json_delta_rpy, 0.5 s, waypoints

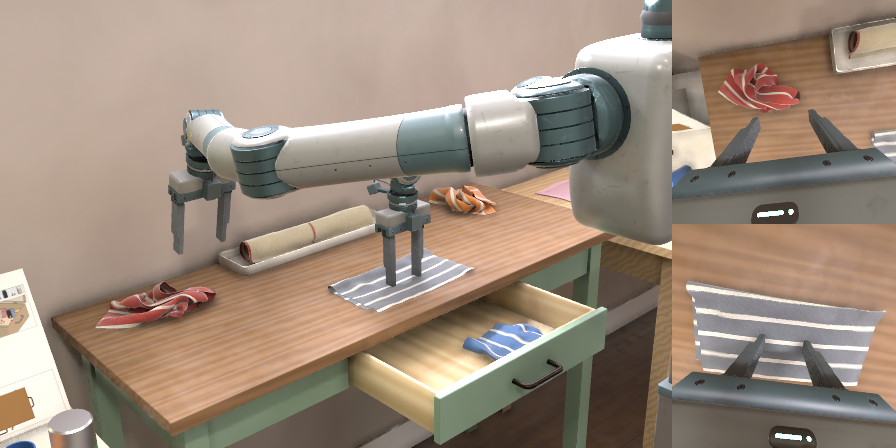R 623 12 874, 0 0 -100, -2 -100 0, 69. L 800 428 1029, 25 0 -97, -1 -100 0, 90. Base. Camera -589 1182 1622, 73 -59 -34, -64 -77 -4

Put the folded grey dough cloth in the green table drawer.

{"right": {"position": {"x": -0.8, "y": -0.2, "z": -4.1}, "rotation": {"roll": -0.3, "pitch": 0.3, "yaw": 0.5}, "grip": 0.51}, "left": {"position": {"x": 0.0, "y": -0.1, "z": 0.0}, "rotation": {"roll": -0.3, "pitch": 0.0, "yaw": -0.3}}, "base": {"forward": -0.1, "left": 0.0, "turn_left": 0.0}}
